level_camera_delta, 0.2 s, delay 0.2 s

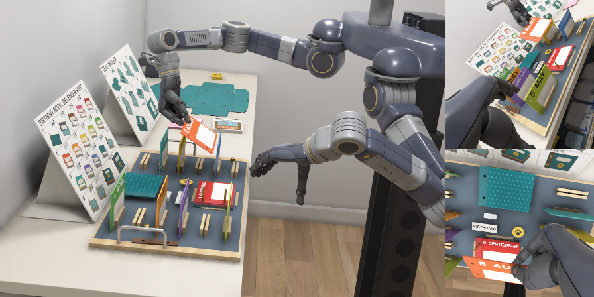R -64 553 1749, 69 52 -50, -46 85 26, 0, tips 14 41 124, 16 53 125, 6 45 63, -10 42 56, -22 42 51. L 171 557 1342, -18 97 18, 70 26 -67, 96, tips 15 12 123, 21 -106 124, 4 -106 125, -13 -107 122, -28 -104 102. Base. Camera 763, 2 34 94, 100 -7 0

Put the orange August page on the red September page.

R537550468502505467500t505525488i505475487m500499501r500500500l500500500 L500500500 B500500500
